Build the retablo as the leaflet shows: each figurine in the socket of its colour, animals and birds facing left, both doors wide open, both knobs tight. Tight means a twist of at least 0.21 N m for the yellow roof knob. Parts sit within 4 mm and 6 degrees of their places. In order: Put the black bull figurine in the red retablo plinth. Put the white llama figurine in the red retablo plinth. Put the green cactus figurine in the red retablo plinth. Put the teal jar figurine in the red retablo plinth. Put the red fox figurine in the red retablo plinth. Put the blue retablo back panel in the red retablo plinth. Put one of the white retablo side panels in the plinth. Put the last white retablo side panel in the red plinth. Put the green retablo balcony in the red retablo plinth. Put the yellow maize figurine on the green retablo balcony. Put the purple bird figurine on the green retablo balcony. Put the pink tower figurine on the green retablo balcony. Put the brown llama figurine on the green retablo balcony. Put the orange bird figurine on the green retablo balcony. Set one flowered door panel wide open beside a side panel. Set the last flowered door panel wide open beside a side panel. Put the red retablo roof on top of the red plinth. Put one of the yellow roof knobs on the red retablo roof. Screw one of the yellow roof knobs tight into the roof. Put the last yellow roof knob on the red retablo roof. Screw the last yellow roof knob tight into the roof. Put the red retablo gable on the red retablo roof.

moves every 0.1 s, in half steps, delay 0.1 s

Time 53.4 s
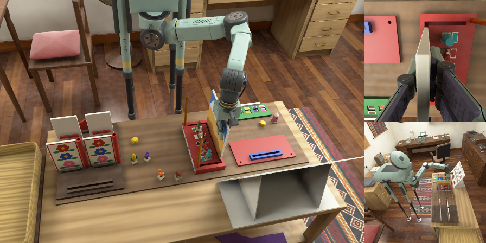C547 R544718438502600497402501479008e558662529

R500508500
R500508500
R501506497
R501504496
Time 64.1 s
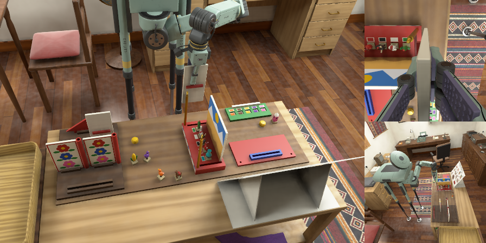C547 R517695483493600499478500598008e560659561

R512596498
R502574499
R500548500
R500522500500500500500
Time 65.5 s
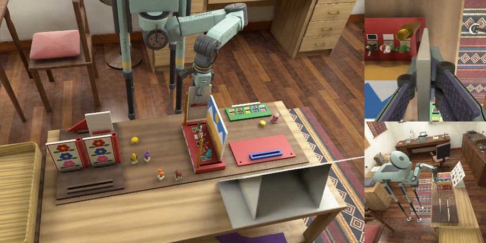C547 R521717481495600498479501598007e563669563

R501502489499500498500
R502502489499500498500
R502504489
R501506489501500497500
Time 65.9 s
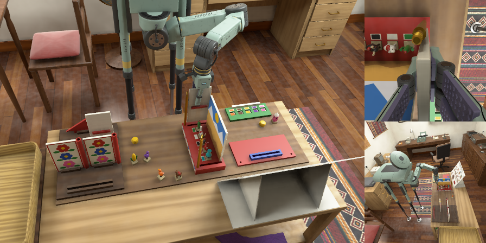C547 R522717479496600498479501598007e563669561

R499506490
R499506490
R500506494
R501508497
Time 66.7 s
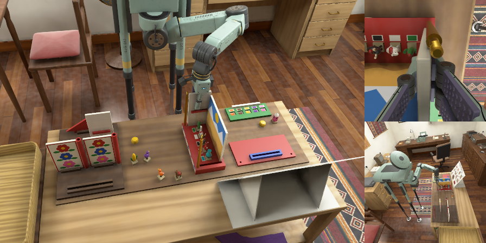C547 R522720477497600498479501598008e563669558

R503504501499500504500
R504506501497500505500
R503508501
R500510500
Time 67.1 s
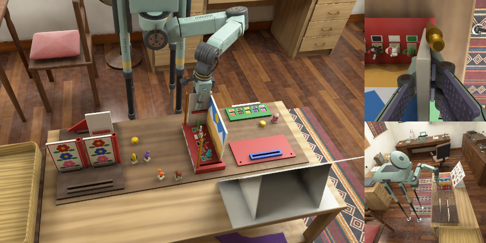C547 R522722477494600497479501598008e564671560

R500510500
R502510499501500502500
R502510499
R500510500
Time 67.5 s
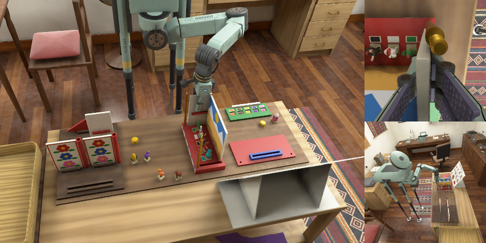C547 R522724477494600497479501598008e564673560

R500508500
hold
R500502500
hold
R500502500500500500514
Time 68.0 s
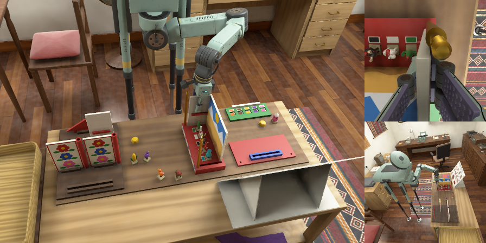C547 R522725477494600497479501598007e564673560

hold
R500500500
R500488500
R500474500
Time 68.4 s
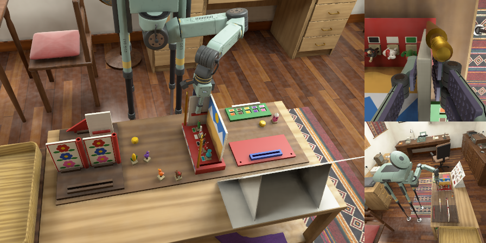C547 R522725477494600497479501598021e564673560

R500448500
R500424500
R498406501
R497400499
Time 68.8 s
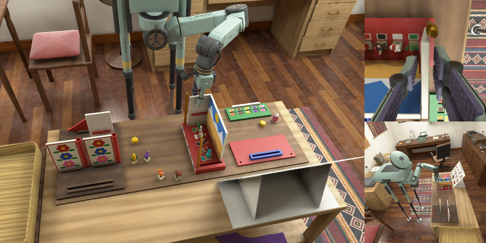C547 R522712477494600497478502598022e563668560

R484410495
R465428489
R437458481
R411480473
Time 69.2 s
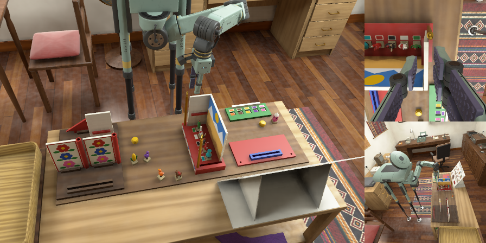C547 R517695475494600497479501598022e561659556

R392496467e477454425
R387500466500500500511e479476406
R383502466e476490392
R385502465e473506382
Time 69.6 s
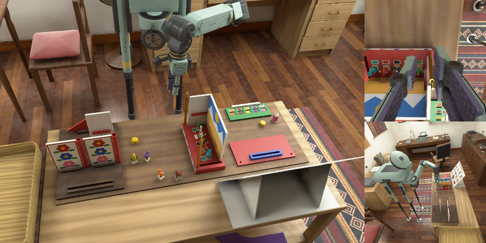C547 R492694468495600498479501598027e555651535

R385502465501500502500e463502384
R383502466e450500384
R385502467500500500500e443504388
R383500466e432500392
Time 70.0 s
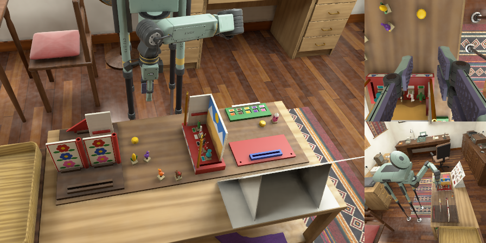C547 R471694462494600499479500598033e549651516

R380500464e423510391
R385502467e419510405
R385502467
R387502466
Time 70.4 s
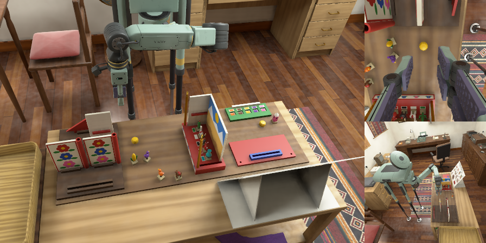C547 R447694455495600499479500598033e533652494

R403508469
R420520474e433524445
R451530485501500502500e460542457
R476534491e485536475
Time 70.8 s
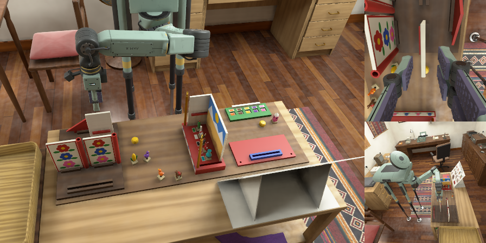C547 R427697449495600499479500598033e515652481

R494524496
R500510500498500501500
hold
hold
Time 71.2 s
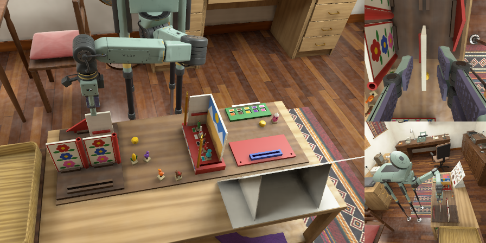C547 R426701449495600499479500598033e513656478

R501518497
R503536497
R503544497
R501544497
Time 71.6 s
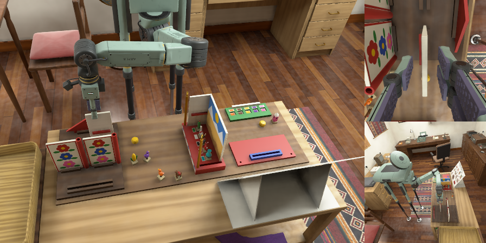C547 R426707448495600499479500598033e514659477

R500556500
R500570500
R500566500
R500552500
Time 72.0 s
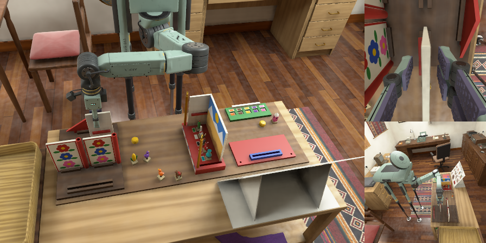C547 R426719448495600499479500598033e515663476

R502532499
R500516500
hold
R500500500
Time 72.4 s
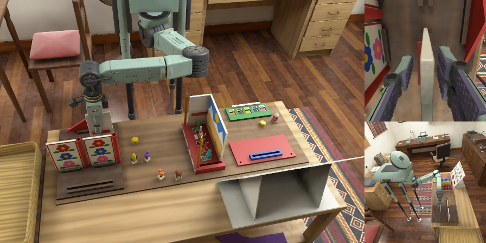C547 R426725448494600499479500598033e516667476

R500500500500500500467
hold
hold
hold
hold
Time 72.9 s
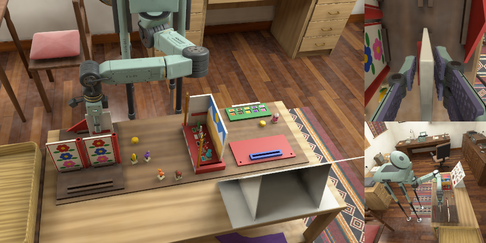C547 R426725448495600499479500598016e516667475

hold
hold
hold
hold
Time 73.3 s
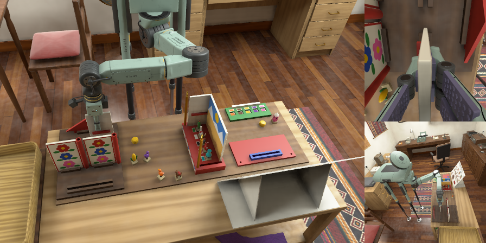C547 R426725448495600499479500598008e516667475

hold
R500486500
R503468501
R507438502500496500500
R518416502500488500500
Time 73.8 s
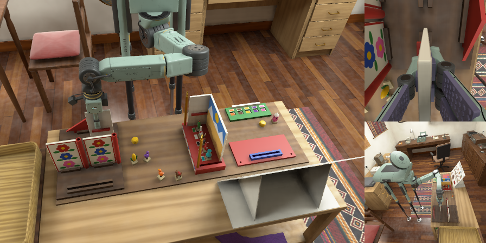C547 R427720448495600499478500598007e516665476

R542402500500468500500
R569404498500450500500
R595422489500432500500
R609448478500422500500
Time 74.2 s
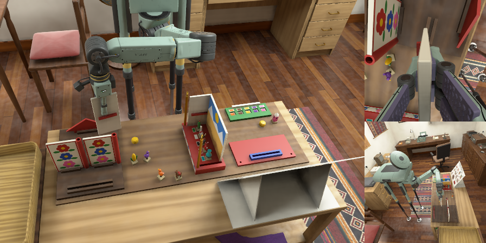C547 R437701448494600497454500589008e521655483

R617472465502414499500e558488554
R612488456502414499500e550516536
R613498447499412498500e540514531
R609502446499416498500e530496534
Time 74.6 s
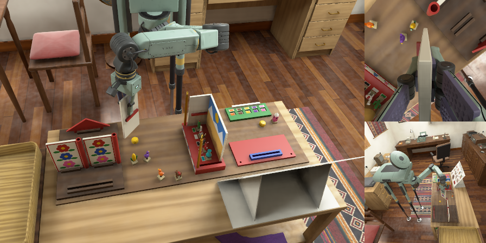C547 R461695440496600495411499545008e534653494

R608500445499414498500
R605500441499414498500
R604500439499416498500
R608500438497414499500
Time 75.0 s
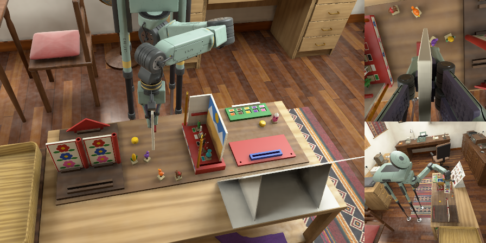C547 R483695428501600495401500484007e538651500

R605500441497416499500
R607500441497414499500
R608500445499414498500
R610500450499414498500
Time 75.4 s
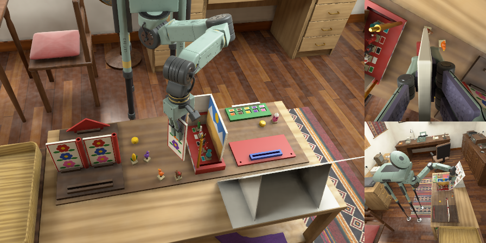C547 R505695416504600496429500430007e538649501

R614498462497414499500
R615500478497414499500
R603502512499418498500
R586508541499424498500
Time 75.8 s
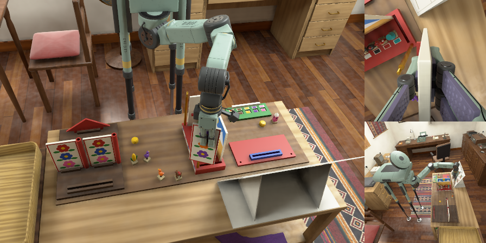C547 R529695410506600499483500401008e536650499

R555526551499442498500
R529550543500462500500e541524541
R510576524500480500500e541552522
R503586508
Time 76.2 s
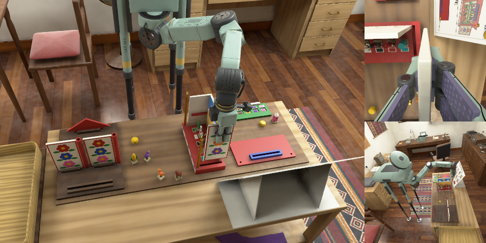C547 R540705419507600500521499402007e546654508

R498568501
R498544501
R500522500
hold
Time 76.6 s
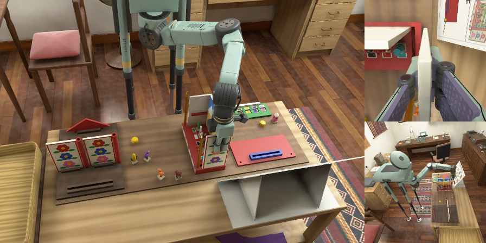C547 R539715419507600501522499402007e548659508

hold
hold
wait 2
R501500504503500501500
R500502506503502503500
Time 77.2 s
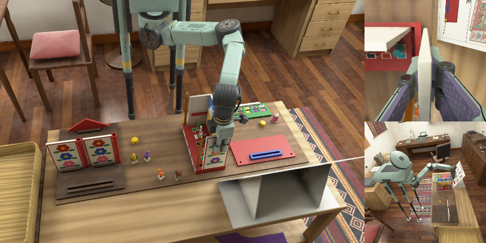C547 R539716419506600501522499402007e548659508

R499504509
R499502511
R498500511
R498500511499500503500
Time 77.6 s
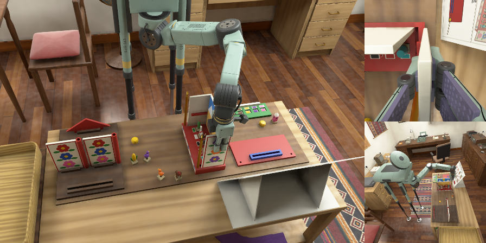C547 R539716421505600502521501402007e549659509

R498502511
R499502511
R499502511501500502500
R498504511
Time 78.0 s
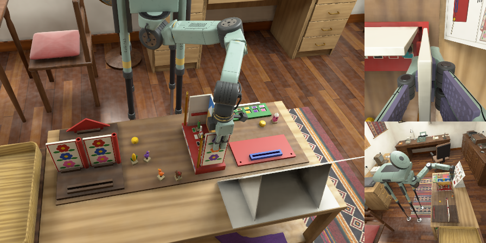C547 R539717424504600501521500402007e550659512

R499506511501500502500
R499506511
R501506508
R499508504
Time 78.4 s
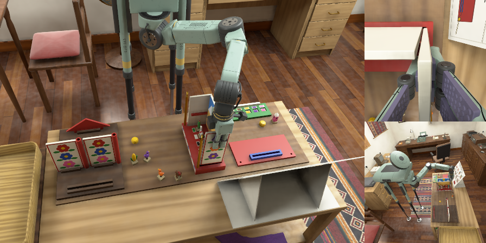C547 R539718426503600502521501402007e551660514

R501510502
R501510502
R501508502
R500506500
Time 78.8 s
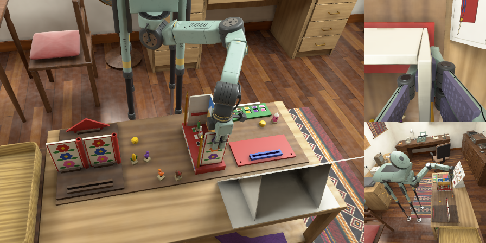C547 R539720426503600501521501402007e552660515

R500504500501500497500
R497506499501500496500
R496506499501500496500
R497510499
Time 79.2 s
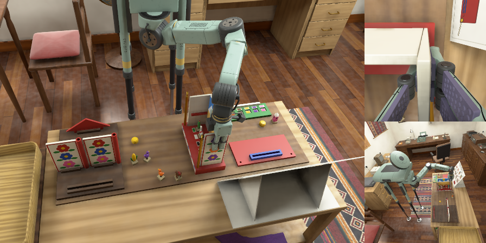C547 R538721426505600502521501402008e552660514

R498510501
R498510501
R498510501
R500510500502500499500
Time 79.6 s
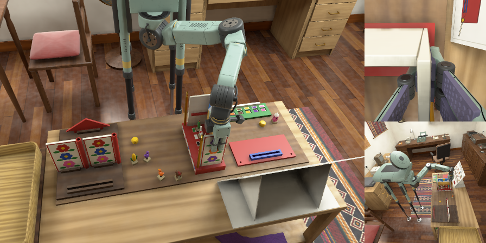C547 R538723426506600502521500402008e552661514

R500510500
R500506500
hold
hold
R500500500500500500514
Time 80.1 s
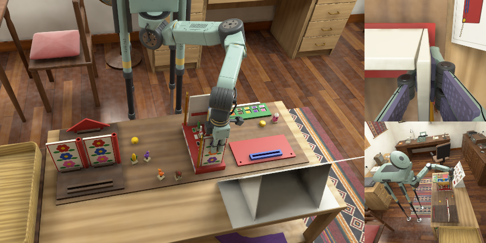C547 R538725426506600502521501402007e552662513

R500496500
R500484500
R500466500
R500440500
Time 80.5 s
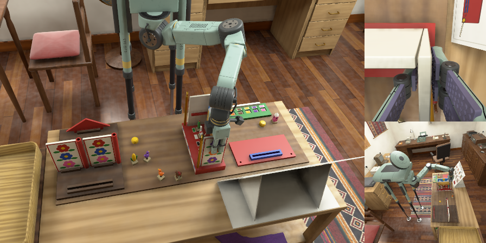C547 R538723426506600502521501402019e552661514

R500418500
R500408500
R503414503500504500500
R510442518500520500500
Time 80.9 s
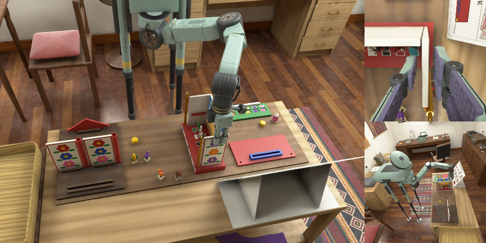C547 R538708426506600502521501402022e549654514

R520466535500538500500
R533488561501560502500
R541496579501580504500
R547502588501592504500
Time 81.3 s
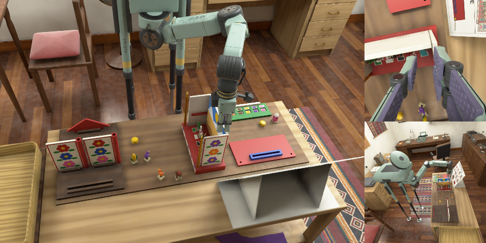C547 R543699435506600500488500401022e554652526

R550502591501598502511
R550500591501596502500e533538592
R548500593503596503500
R548502593503598503500
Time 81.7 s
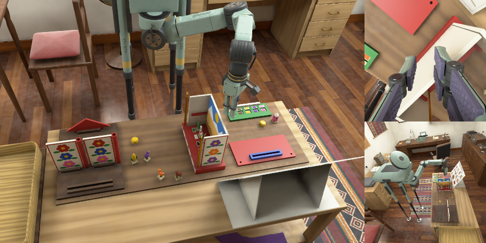C547 R552699452503600497433500425026e559657542

R548502593503598501500e505512591
R549504595503598501500e497502592
R549506595504598501500e490496588
R548528592504598501500e488506584
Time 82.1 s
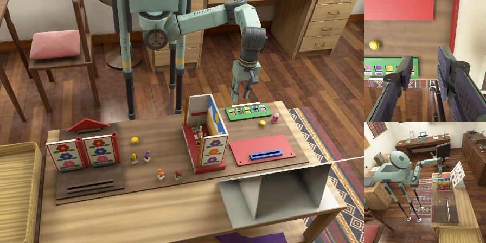C547 R562699472500600497401500486033e561661561

R550550591503598501500e487518587
R547574590502594499500e491544581
R548590592502594499500e486542583
R544598586502590499500e483546575
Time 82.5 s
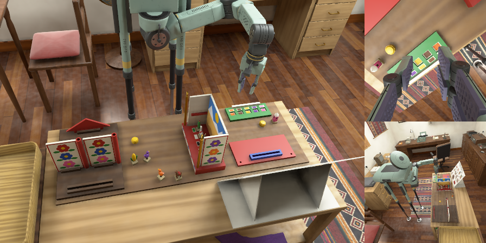C547 R572709491499600499415500553033e559666579

R543598583502586499500e481552570
R536596570502574499500e484562558
R529590556501560497500
R516570535501538497500
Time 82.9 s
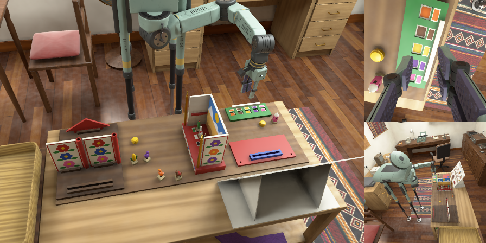C547 R581729508499600500461499592033e555677594

R508548516500518500500
R502522506500506500500
hold
hold
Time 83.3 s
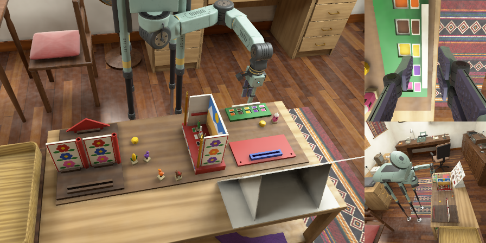C547 R583740513499600500478500598033e554683598

hold
R501516497
R501530497501498497500
R499540498
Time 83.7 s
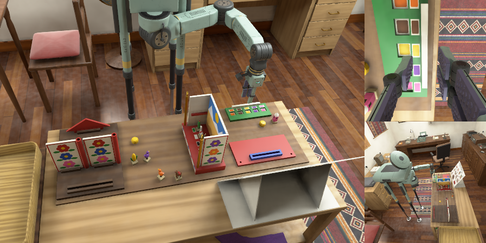C547 R583741513499600500478500598033e554684598

R499536498499500498500
R500528500
R500520500
R500514500
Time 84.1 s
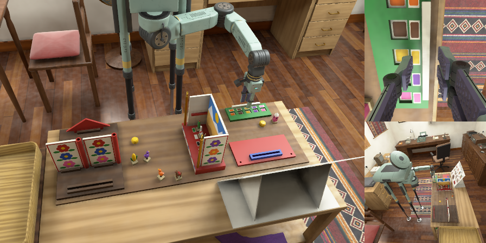C547 R583749512500600500478500597033e554687598

R500510500
hold
hold
R500500500500500500467
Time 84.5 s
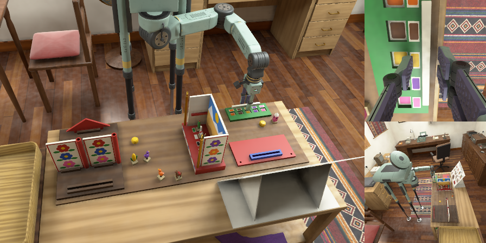C547 R583751512501600500478500597033e554688598

hold
hold
hold
hold
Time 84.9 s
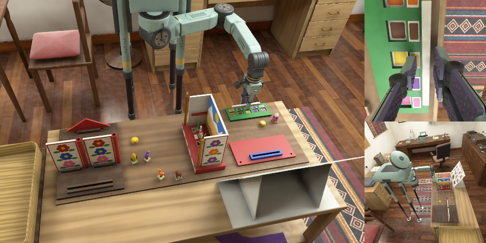C547 R584751512501600500478500597018e554688598

hold
hold
hold
hold
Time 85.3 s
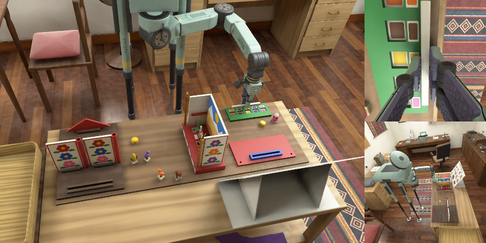C547 R583751512501600500478500597010e554688598

hold
R500486500
R497466497500498500500
R485438486500490500500
R471412472500480500500
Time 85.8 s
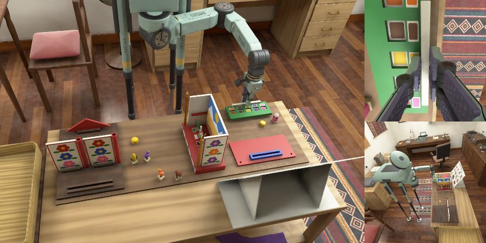C547 R583746512501600500476500597010e554687598

R452400453500460500500
R440398440500440500500
R430400431500424500500
R429400427498414501500
